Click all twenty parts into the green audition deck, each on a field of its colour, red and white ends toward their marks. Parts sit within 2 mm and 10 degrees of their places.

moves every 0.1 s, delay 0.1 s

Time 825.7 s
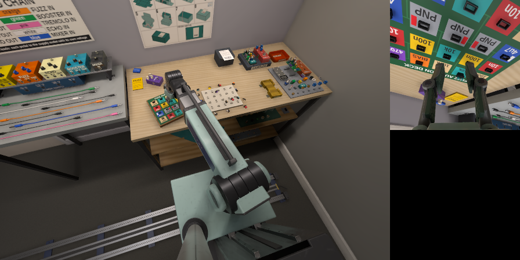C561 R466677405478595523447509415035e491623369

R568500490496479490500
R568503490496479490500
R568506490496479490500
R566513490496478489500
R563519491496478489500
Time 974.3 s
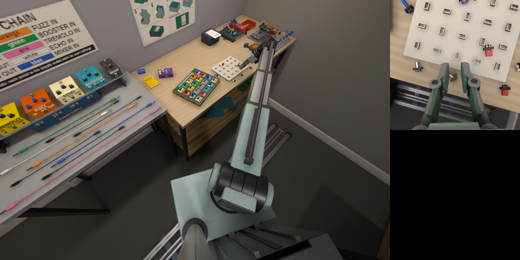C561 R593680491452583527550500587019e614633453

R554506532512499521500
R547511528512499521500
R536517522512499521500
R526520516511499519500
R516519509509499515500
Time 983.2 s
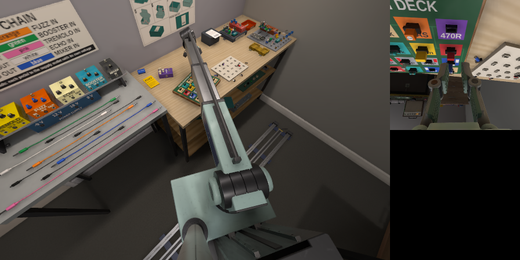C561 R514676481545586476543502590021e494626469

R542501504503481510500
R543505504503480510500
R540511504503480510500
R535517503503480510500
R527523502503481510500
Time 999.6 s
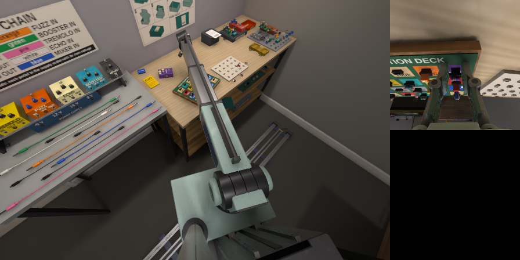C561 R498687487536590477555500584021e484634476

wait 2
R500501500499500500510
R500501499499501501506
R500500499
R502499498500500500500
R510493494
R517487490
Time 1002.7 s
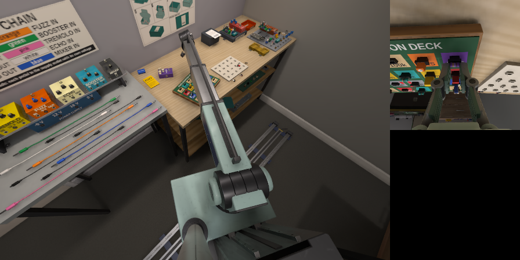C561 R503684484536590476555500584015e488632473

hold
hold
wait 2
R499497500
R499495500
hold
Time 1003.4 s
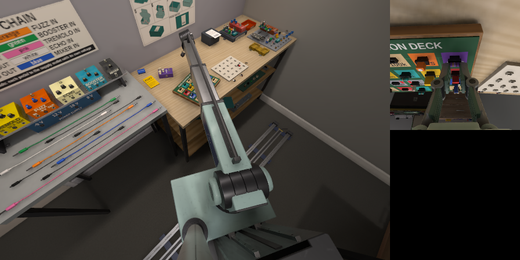C561 R503684484536590476555501584015e488632473

R500495500
hold
R500497500
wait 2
R500499500500500500510
R500501500500500500508
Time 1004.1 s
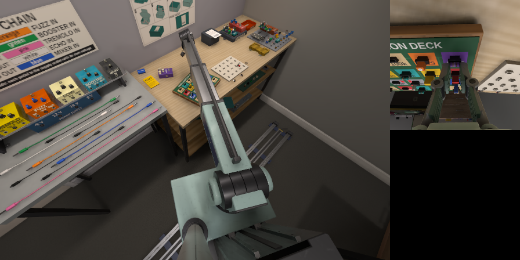C561 R503684484536590476555500584015e488631473

hold
hold
hold
R500500500
R499495500
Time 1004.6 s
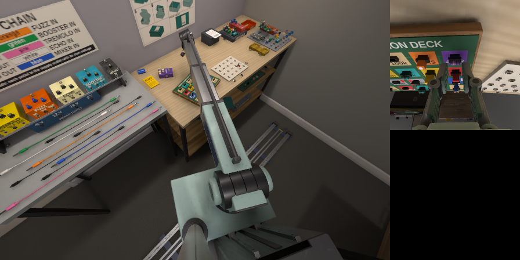C561 R503684484536590476555500584023e488631473

R499490501500500501500
R501484502502500504500
R507482503504500508500
R517485505507499513500
R527490507510498518500
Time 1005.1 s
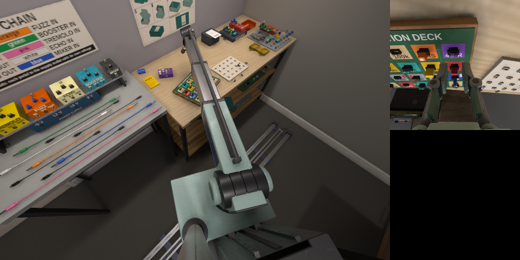C561 R505678485529594480554501584023e494624472

R539495509512498521500
R547498511512498522497
R552499513512498522500
R554499515512498522500
R554499515512498522500
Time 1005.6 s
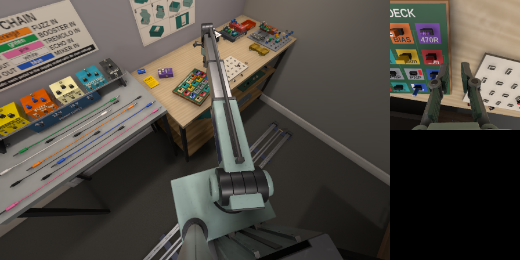C561 R524677490498600497551504586020e526620467

R555500514512498522500
R555501514512498522500
R555501514512498522500
R555501514512498522500
R554501515512498522500
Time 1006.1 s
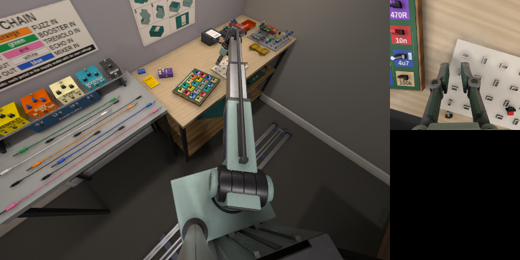C561 R547677496466593513547505588020e563624464

R554502515512498522500
R554502515512498522500
R555502514512498522500
R555503514512498522500
R553504514512498522500
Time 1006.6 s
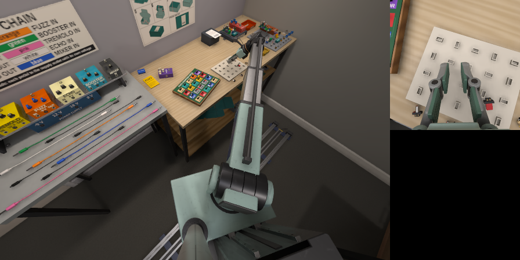C561 R570678502438574526542504590020e598634463

R551508514512498522500
R545514513512498522500
R537517510511498522500
R526517507510498518500
R518513504507499513500
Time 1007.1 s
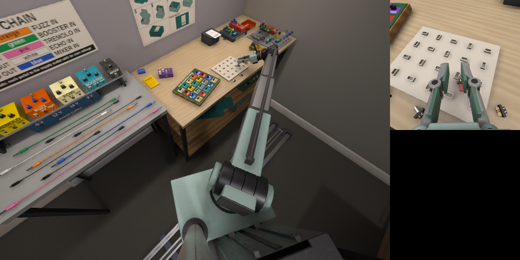C561 R588683507418546534539501592020e624654465

R510507502504499508500
R504503501502500504500
hold
hold
hold
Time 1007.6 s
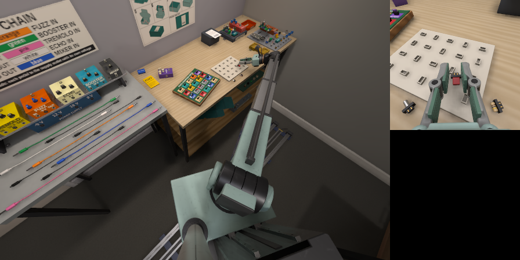C561 R591685508415538535538500592020e628659465

hold
hold
R500501500
R500502500
R499503500
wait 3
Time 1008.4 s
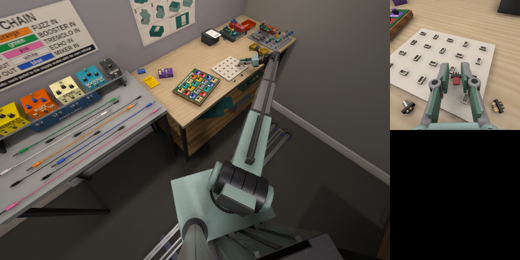C561 R590686508415538535538500592020e628660465

R501505501500499499500
R502509501
R502513501500499499500
R501514501
R500512500
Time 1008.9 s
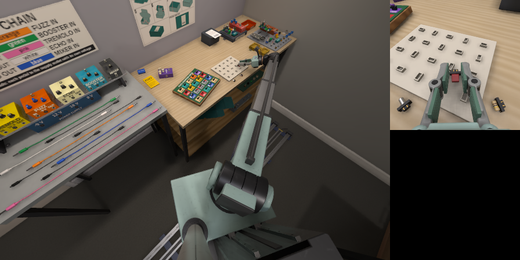C561 R591689508415539534537500593020e629662466

R500509500
R500505500
hold
R500501500500500500480
hold
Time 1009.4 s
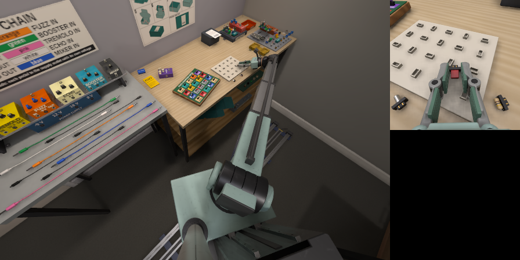C561 R591692508415539534537500593020e629664466

hold
hold
hold
hold
R500494500
R500487500
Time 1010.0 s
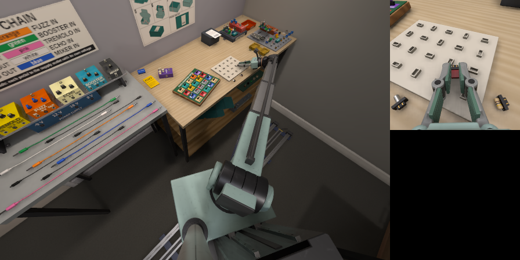C561 R591691508415539534537500593013e629664466

R497475497498500496500
R493466494496501492500
R485462486493501487500
R477464479491502483500
R469472470489502480500
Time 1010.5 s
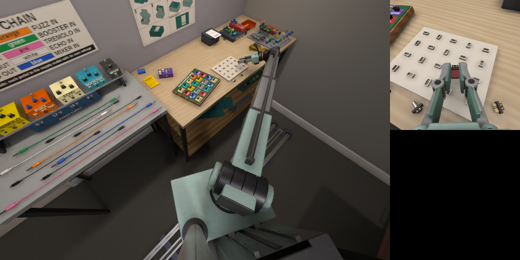C561 R587679504421552532538501592013e621646463

R462480464489502479500
R457489459489502478500
R455494458489502478500
R455497457489502478500
R454497458489502479500
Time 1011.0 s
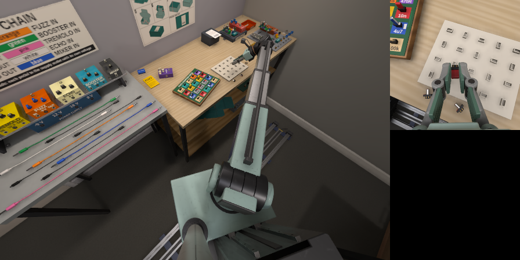C561 R569673488443579524542503591013e594628451

R454498457489502479500
R454498458488502479500
R455499457488502479500
R455499458488502479500
R454499458489502478500
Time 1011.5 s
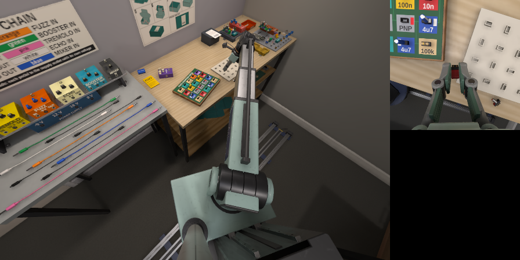C561 R550672470471595510546505588013e562619439

R454499458489502478500
R454500458489502478500
R454500458489502479500
R454501458488502479500
R454503458488502479500
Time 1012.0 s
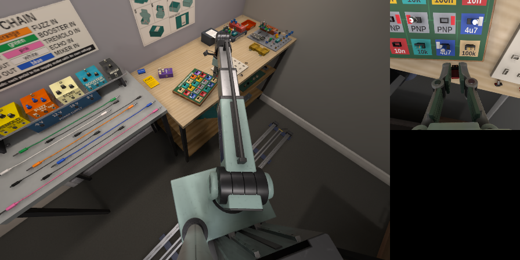C561 R530672452502600495550503586013e529616430

R455509459488502479500
R457515460489502479500
R462521465489502479500
R468523472489502479500
R477521480491502483500
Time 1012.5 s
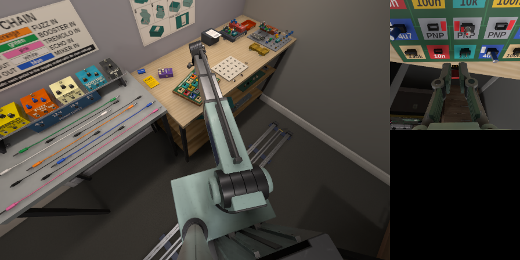C561 R513679436532592478554501584013e500626424

R484515487493501487500
R492508493
R496503497
hold
hold
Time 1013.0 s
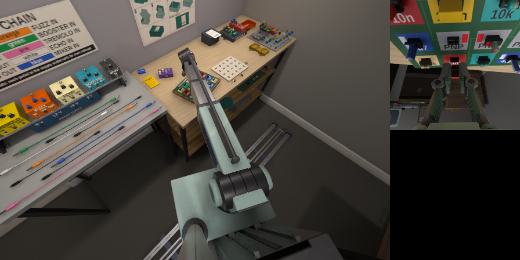C561 R509682433543586473554500584013e491632424

R500504500
R500508500500501500500
R500510500
R500510500
R500511500
R501514499
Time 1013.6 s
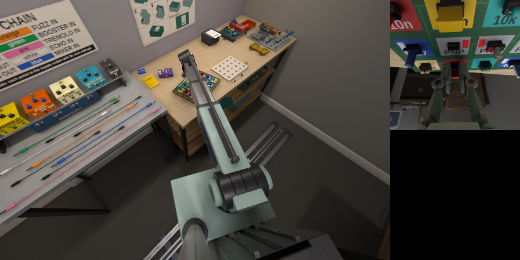C561 R509686433542586472555500583013e491635424

R501517499500500501500
R501519499
R501520499
R502520499
hold
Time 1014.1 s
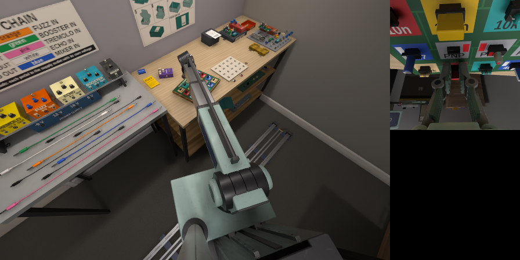C561 R508687434544585472555499583013e490636426

R502518499
R501511499
R500503499
R500500500
R500498500
hold
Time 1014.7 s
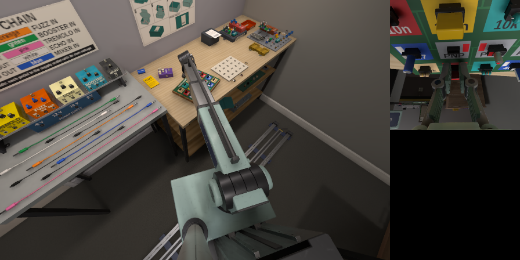C561 R508686433542586472555500583013e491635424

hold
hold
R500499500499500500510
R500501500499500500508
hold
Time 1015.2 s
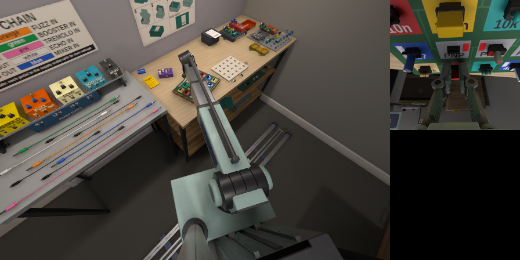C561 R508686433542587472555501583022e491635424

hold
hold
R500499500
R498494501
R497486502501500500500
R499475505504502501500
